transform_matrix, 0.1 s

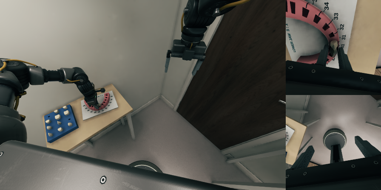R 520 -85 422, 0 0 -100, 0 -100 0, 110. L 483 431 56, 0 1 -100, -90 -43 0, 26. Base. Camera 126 14 700, 63 11 -77, 18 -98 0
right matrix: 1.000 0.000 0.000 0.520 0.000 -1.000 -0.001 -0.085 0.000 0.001 -1.000 0.422; gripper: 0.110
left matrix: 0.429 -0.903 -0.002 0.483 -0.903 -0.429 0.006 0.431 -0.006 -0.001 -1.000 0.056; gripper: 0.026
base: 0.000 0.000 0.000

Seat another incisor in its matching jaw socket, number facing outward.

right matrix: 1.000 0.000 0.000 0.521 0.000 -1.000 -0.001 -0.084 0.000 0.001 -1.000 0.422
left matrix: 0.429 -0.903 -0.002 0.484 -0.903 -0.429 0.005 0.431 -0.006 -0.001 -1.000 0.065
